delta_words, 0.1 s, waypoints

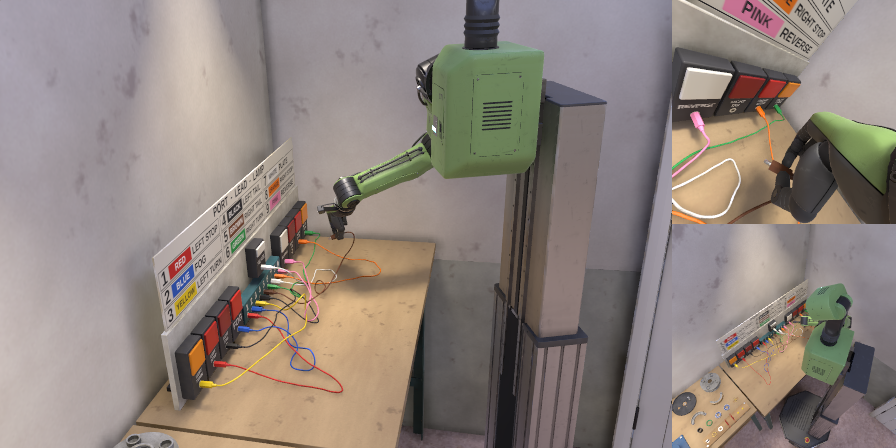R -28 749 1689, 4 99 11, -28 -9 95, 1, tips 18 35 107, 18 56 109, 7 45 63, -10 43 56. Base. Camera 877, -2 39 92, 100 4 0

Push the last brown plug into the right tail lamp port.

R left 22 up 3 away 24 tipaway 1 cw 14 tipleft 3 close 1t503523485i505480485m500500500r500500500 B500500500
